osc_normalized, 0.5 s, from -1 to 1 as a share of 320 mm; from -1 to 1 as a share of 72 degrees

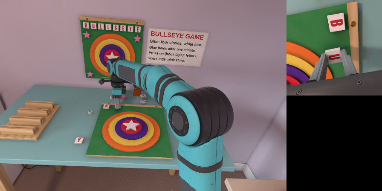R 604 488 46, -1 -1 -100, 94 33 -1, 31. Camera -145 188 600, 84 18 -52, 25 -96 8

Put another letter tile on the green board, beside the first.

[0.007, 0.026, -0.055, 0.003, -0.003, -0.013, 1.00]
